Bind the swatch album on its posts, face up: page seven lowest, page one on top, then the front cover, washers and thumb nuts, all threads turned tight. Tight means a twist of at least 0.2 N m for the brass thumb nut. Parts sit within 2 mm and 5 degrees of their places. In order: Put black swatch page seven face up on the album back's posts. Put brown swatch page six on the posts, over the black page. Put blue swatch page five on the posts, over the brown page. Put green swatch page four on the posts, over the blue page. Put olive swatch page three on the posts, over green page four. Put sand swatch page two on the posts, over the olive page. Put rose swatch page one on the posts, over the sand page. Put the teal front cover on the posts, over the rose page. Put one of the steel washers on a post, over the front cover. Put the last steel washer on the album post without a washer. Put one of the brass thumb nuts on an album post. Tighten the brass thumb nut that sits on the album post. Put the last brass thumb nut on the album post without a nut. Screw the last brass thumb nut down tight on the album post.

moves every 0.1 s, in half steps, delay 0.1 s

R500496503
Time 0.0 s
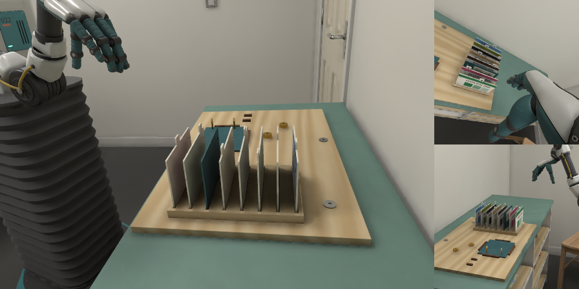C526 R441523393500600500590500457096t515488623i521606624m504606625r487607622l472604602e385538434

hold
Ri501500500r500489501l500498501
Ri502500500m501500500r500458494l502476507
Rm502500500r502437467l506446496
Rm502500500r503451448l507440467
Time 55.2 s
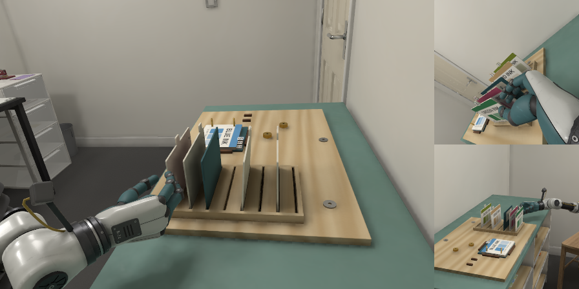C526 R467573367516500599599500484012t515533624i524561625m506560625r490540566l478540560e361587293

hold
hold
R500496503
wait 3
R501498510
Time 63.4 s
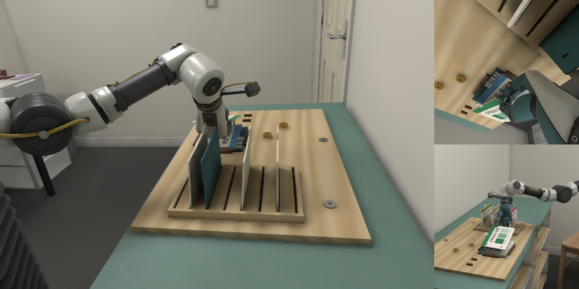C526 R497577442517529594487595473000t515540623i527550624m506553625r490543556l478542551e414545378

R497510503
R496504501
Rt506532483i492485491m499485491
R496496501
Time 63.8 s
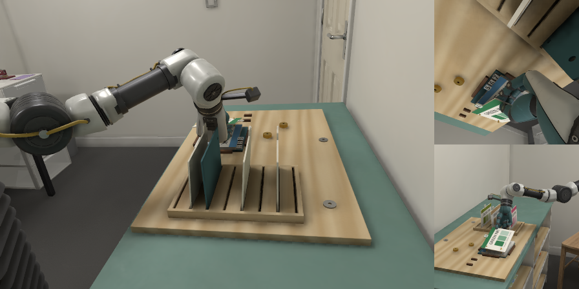C526 R497579443517529594487595473000t515540623i527550624m506553625r490543556l478542551e414545378

hold
Rt505524489i497488495m498489495
Rt502509497i500496498m499496498
Rt500499500i501501500m500501500
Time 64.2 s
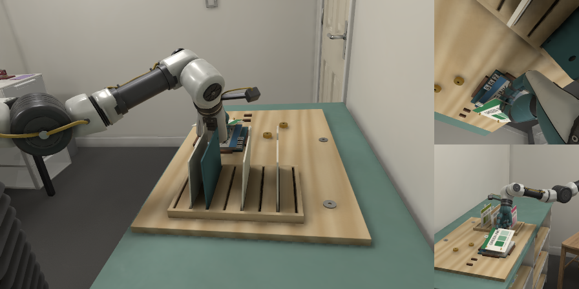C526 R497579443517529594487595473000t515540623i524551624m507553625r490543556l478542551e414545378

Rt500497500i500503500m500503500
Rt500496500i500504500m500504500
hold
hold
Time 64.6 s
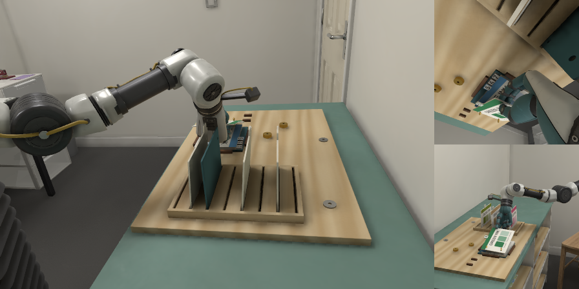C526 R497579443517529594487595473004t515537624i525554624m507557625r490543556l478542551e414545378

hold
R497496500499502501500
R497498500497502500500
R494500500496502501500
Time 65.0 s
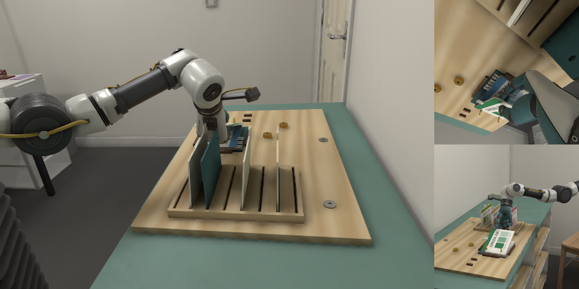C526 R497579443518530594486595472007t515535624i525556624m507558625r490543556l478542551e414545378

R493508498489506502500
R493512495481510503500
R493518495477512505500
R493522493476514506500
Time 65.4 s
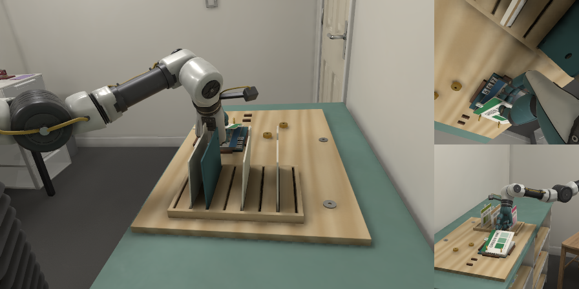C526 R496581442521537590483593466007t515535624i525556624m507558625r490543556l478542551e414543379

R493520490478512506500
R494512484481510503500
R492496483489506502500
R491482484
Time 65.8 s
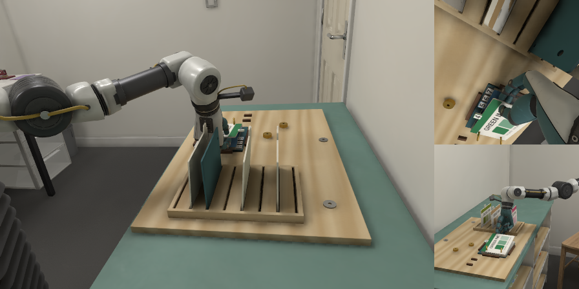C526 R496586440527551582477586454007t515535624i525556624m507558625r490543556l478542551e414538382

R493456493501502499500
R497434503507500496500i500501500m500501500r500499502l500499501
R497418508516498494500t500499501i499502501r500500504l501497503
R498412504519498491500i499503501m499502500r500499504l501498505
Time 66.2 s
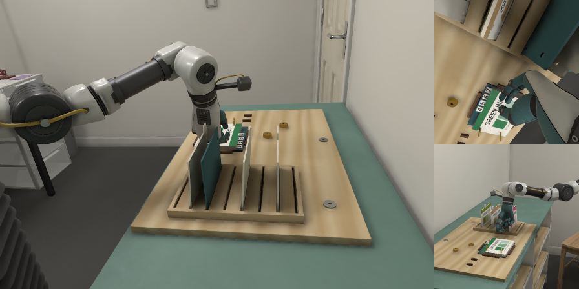C526 R496579438528551581477586454008t515535624i525556624m507558625r490543557l478541551e413541382

R502418490518496484500r500497504
R507430475515492478500i500502500r500498504l500500502
R509446462510488472500r500499505l500500502
R513454455504488466500r500501503
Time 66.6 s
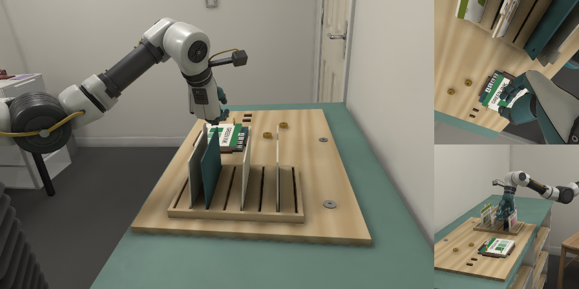C526 R497561435530536588490593466011t515534625i524560625m506560625r490540563l478539556e412548379

R515458454499488463500r500500502l501500502
R515458451499486463500
R515458451499486463500t500499500l500500502
R515460451499486463500
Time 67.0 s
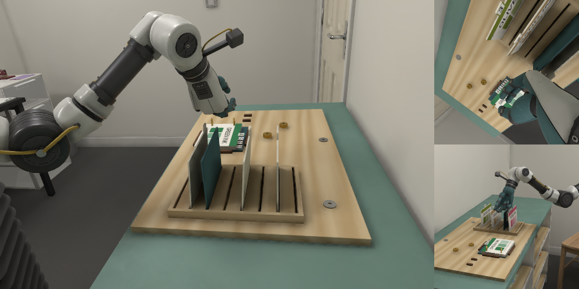C526 R501552425529528592517593466012t515534625i524560625m506560625r490540566l479539558e412554374

R515460451499486463500l500500501
R515460451500486465500
R515458451500486465500
R515460451499488463500
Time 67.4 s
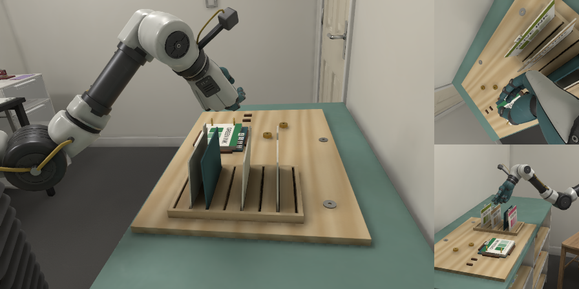C526 R504544415526521594544584469013t515533625i524560625m506560625r490540566l478539559e413559366

R514464450499488463500
R514470447499488463500
R516482440499490463500
R515494433500492462500
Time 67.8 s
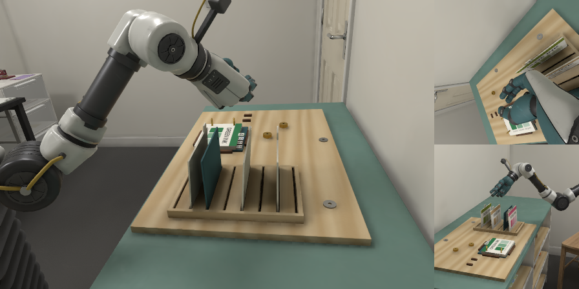C526 R508538404523515596567569473013t515533625i524560625m506560625r490540566l478539559e415563355

R515504427500494462500
R515510427500494462500
R513512426500494462500
R513512426500494462500
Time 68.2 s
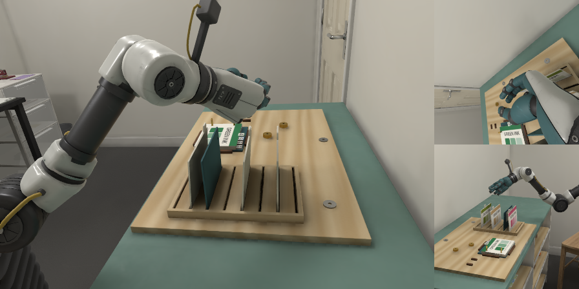C526 R511539391521510597583551477013t515533625i524560625m506560625r490540566l478539559e413569342

R513512426499496463500
R515514424499496463500
R513514426500494462500
R515516427500494462500
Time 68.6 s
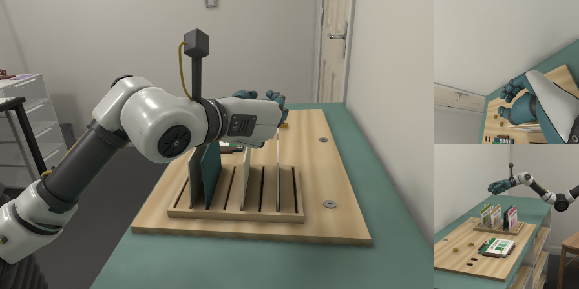C526 R515542373519504598595523481013t515533625i524560625m506560625r490540566l478539559e409572319

R514528436501496469500
R511542450501498477500
R507566469501498489500
R504584486
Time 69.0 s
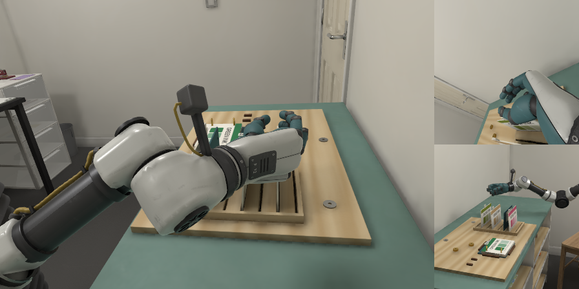C526 R518548361517500599598505483013t515533625i524560625m506560625r490540566l478539559e407570310

R502594496501500504500
R500590500501500507500
R500570503501500507500
R500544503
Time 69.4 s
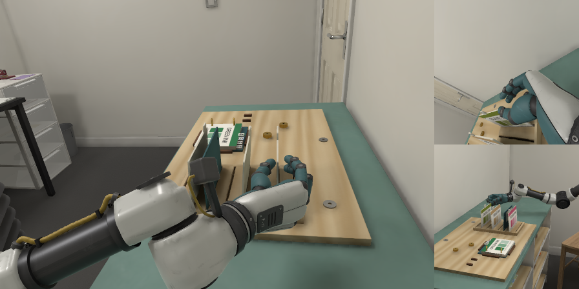C526 R519569359516499599598507484013t515533625i524560625m506560625r490540566l478539559e406572311

R499518501499500501500
hold
R496496501
hold
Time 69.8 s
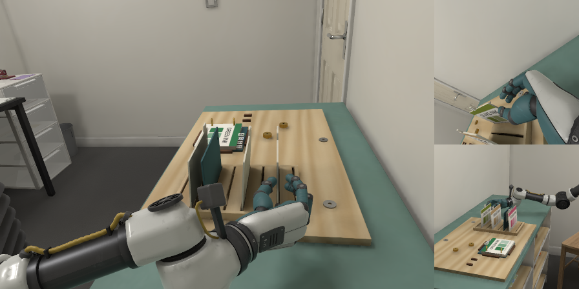C526 R520574359516500599598508484013t515533625i524560625m506560625r490540566l478539559e406572311

R496496504
R494494511499500496500
R491494519498500489500
R493494528498500489500
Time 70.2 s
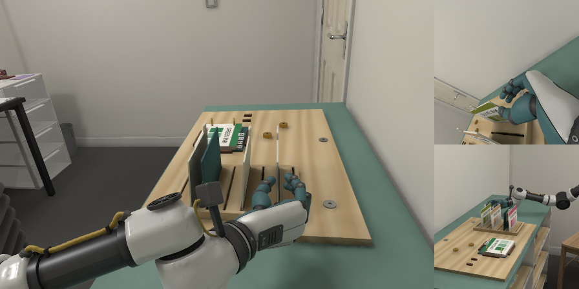C526 R519574361516500599599504484013t515533625i524560625m506560625r490540566l478539559e406573312

R496494534498500491500
R499494531
R499496523
R498496513
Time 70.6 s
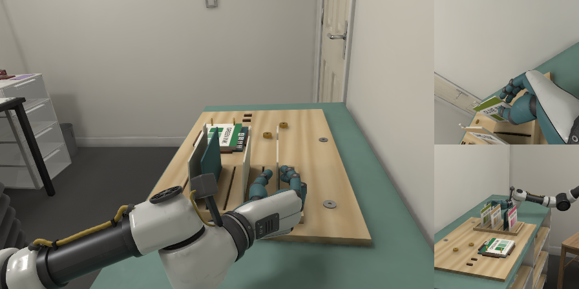C526 R519574366516500599599500484013t515533625i524560625m506560625r490540566l478539559e406574315

hold
hold
Rt500506500i500496500m500495500
hold
Rt500506500i500496500m500495500
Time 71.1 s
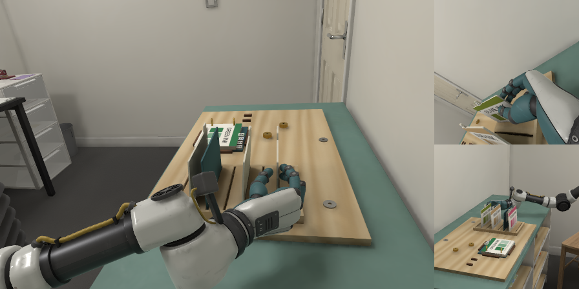C526 R519574367516500599599500484007t515536625i524558625m506558625r490540566l478539559e406574316

Rt500506500i500495500m500495500
R499494501m500495500
R499486501t500501499i500495500m500500499
R499476501t502515494i498495498m499494496r500500499l500500499
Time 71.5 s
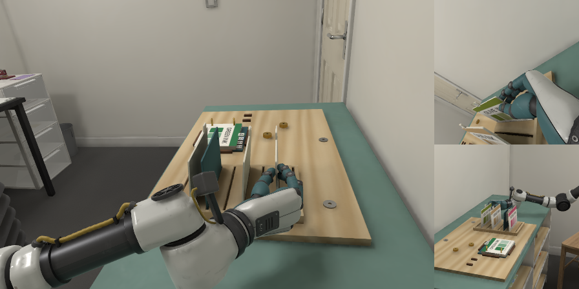C526 R519574367516500599599500484000t515539626i524554626m506554626r490540566l478539559e406574316

R497456500t503528487i497490495m499488493r500500497l501500497
R497434500t505537481i496485492m499483491
R497412500t505535482r500500497l501501497
R499396501t505534482r500500497
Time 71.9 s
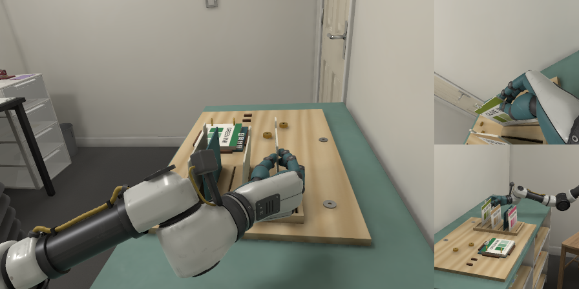C526 R519561366516501599599500484000t515542624i525553625m505554625r490540563l479539556e407573315

R499388501r500500497l501501498
R498384504r500500497l500500498
R495396510501500504500
R492416521501502510500r500501497l500500498
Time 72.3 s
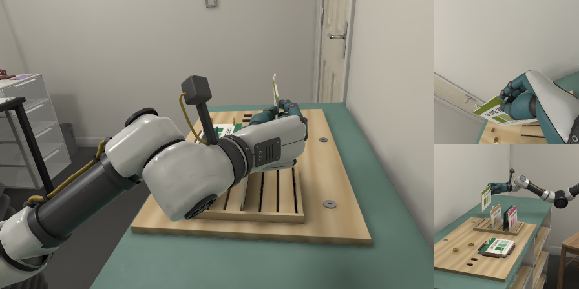C526 R520542367516501599599501484000t514541624i526553625m505554625r490540560l479540554e410569316

R485446538502502520500
R482470552501504528500
R479490560501506534500i494485492r500501499l500501499
R478496566501506537500
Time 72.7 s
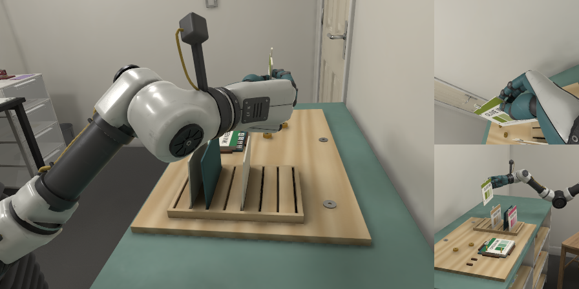C526 R517533375518503598597517481000t514541624i525553625m505554625r490541557l479540552e413568323

R477502567500506538500
R478502566500506538500i501482491m501485491r499501499l500501499
R478502566501504537500
R478502566501504537500t504533482m501487492r500502499
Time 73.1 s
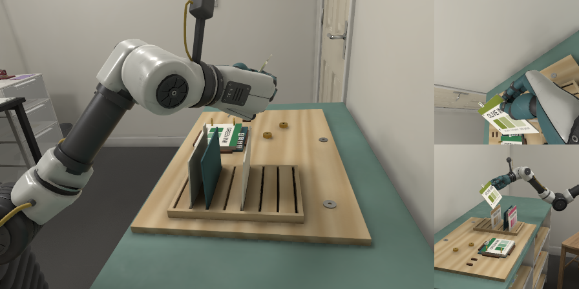C526 R513534388521508597588543477000t515542624i522555625m504552625r490542556l478542551e414568338

R477504567501506540500
R477504567501506540500i496484493m501486492r500501500
R477510567500506538500
R478516566500504538500
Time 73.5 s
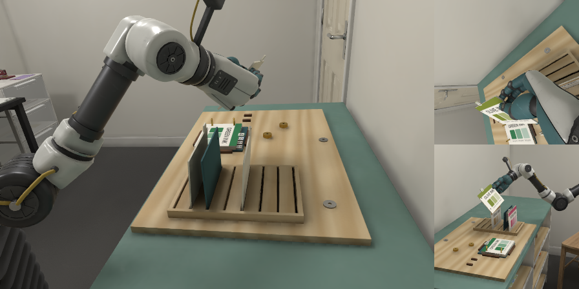C526 R509536402522513597571565475000t515541624i526553624m505553625r490543556l478542551e415563352

R478526566500504538500
R478532566501506537500
R478536566501506537500
R478536566500506538500
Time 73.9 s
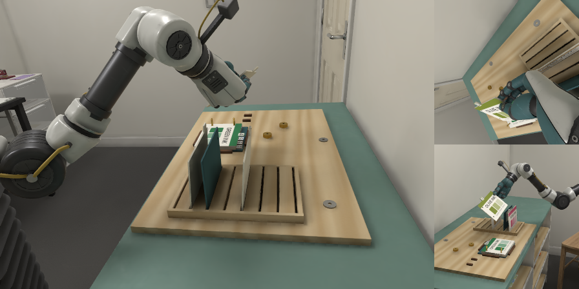C526 R505543415522519596550582472000t515541625i527551624m505553625r490543556l478542551e414558364

R478534566500506538500
R477536567501506540500
R477536564502504538500
R477536564501504537500
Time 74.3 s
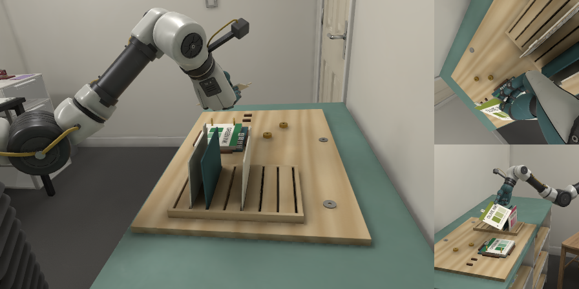C526 R501551429519524595523593471000t515541625i527551624m505553625r490543556l478542551e414552373

R480538559500506535500
R482540554500506530500
R487548539500504521500
R490552522501502513500
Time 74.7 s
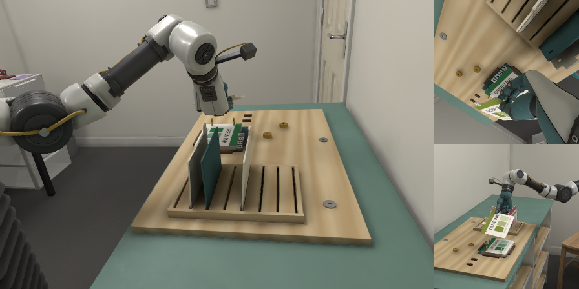C526 R498560441516528594500596471000t515541625i527551624m505553625r490543556l478542551e414544378

R494556508501500507500
R494552503t504535481i493485492m499484491
R496540498
R497524500
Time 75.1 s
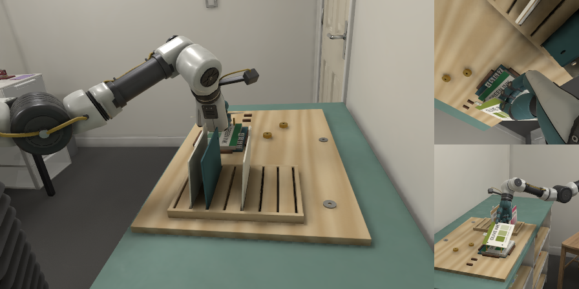C526 R497572443515529595495596472000t515541624i522553625m507553625r490543556l478542551e414545378

R497510500i499485493m497486492
hold
hold
hold
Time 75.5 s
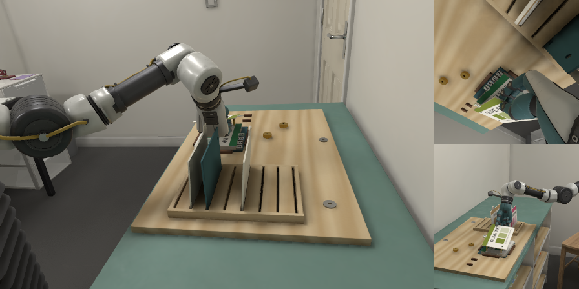C526 R497575443515529595495596472000t515541624i526552624m507554625r490543556l478542551e413546378

R496498501498504504500i494485493m498484491
R494498500498508507500
R493498501500508506500
R494500503500508506500
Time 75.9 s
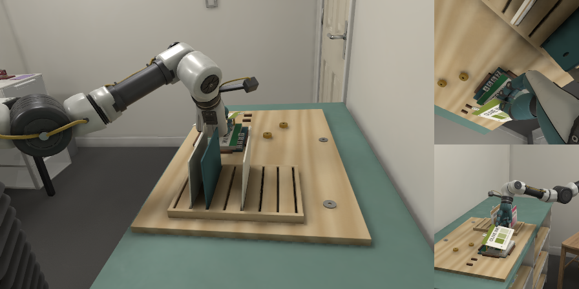C526 R497575443518530594491595471000t515541624i528550624m509554625r490543556l478542551e413546378

R496506501
R497510503
R496514501
R496510501t504535481i492485492m496484491
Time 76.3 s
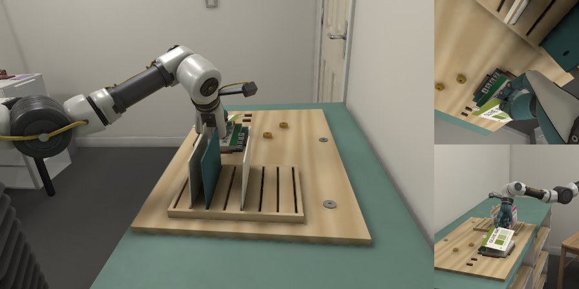C526 R497577443519530593488595472000t515541624i528551624m509554625r490543556l478542551e413546378

hold
hold
R497496503499500501500t508534482i498485493m501481489
hold
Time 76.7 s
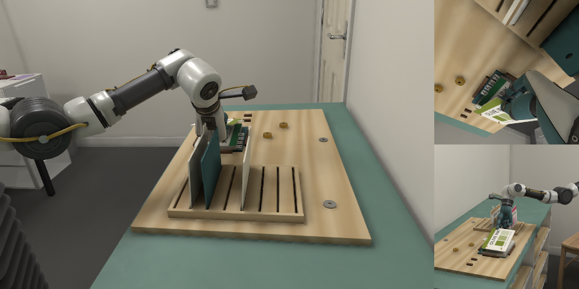C526 R497579443520530593488595472000t512542624i520553625m503554625r490543556l478542551e413547378

hold
Rt505527488i502488495m500487493
Rt501510497i501496499m499496498
Rt499499500i499501500m498501500
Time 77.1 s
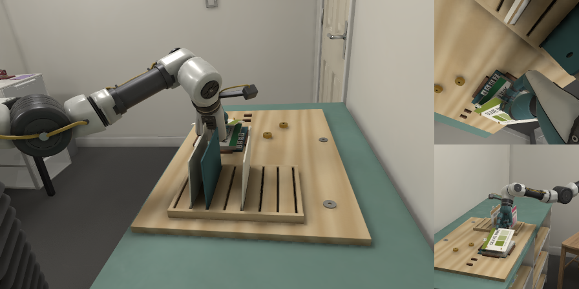C526 R496579443519531593488595471000t515541625i521553625m508554625r490543556l478542551e413546378

Rt498497499i498503500m498503500
Rt499496500i499505500m499505500
Rt500493499i501508500m500506499r500498503l500498504
Rt501495500i503504500r500499503l500499503
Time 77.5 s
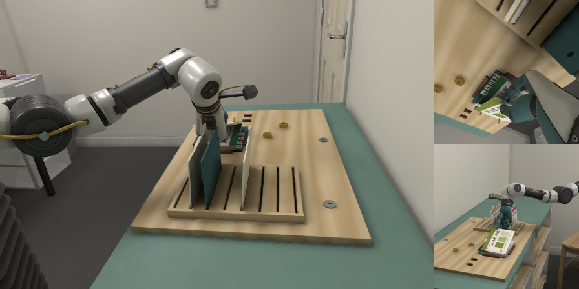C526 R497579443519531593488595471009t513536624i519559625m505560625r490543557l478541552e413546378

Rm501502500r500498506l501498506
Rt501500500i502499500m501500500r500499504l501500503
R496498498497502500500t501500500i502499500l500500503
R496502498494502500500r500500502l500500502
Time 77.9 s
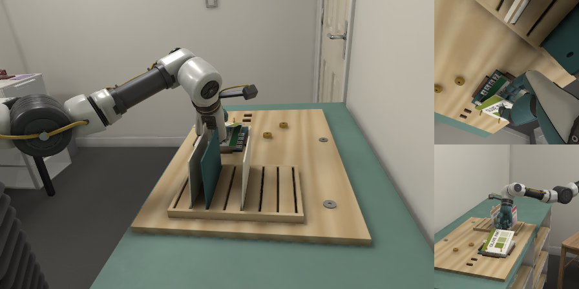C526 R497579443519531593488595471013t514533624i522560625m506562625r490541562l479540556e413546378

R493508498489506502500i501500500r500500502
R493514495481510503500r500500502
R493518495477514505500m500499500r500500502l501500501
R493520493476514506500
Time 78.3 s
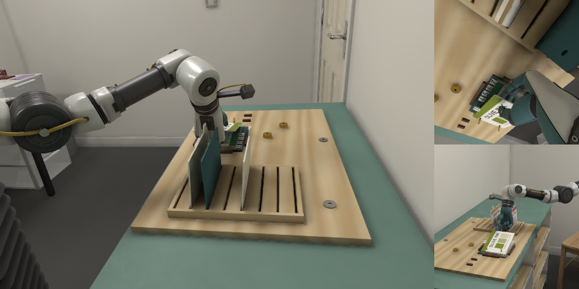C526 R496582442524540588484591462013t515533624i524560625m506562625r490541564l478540558e412545380

R494514487478512506500r500499501
R492506483484510503500
R492490483l500499501
R492472488
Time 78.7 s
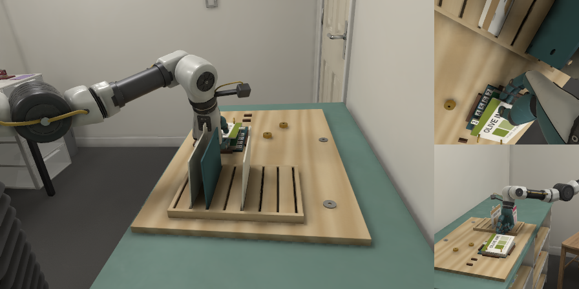C526 R496585439529553580478585452013t515533624i524560625m506561625r490540566l479540559e412541383

R496442498504500499500
R497424508510500496500
R498412507516498491500
R499414496519496485500
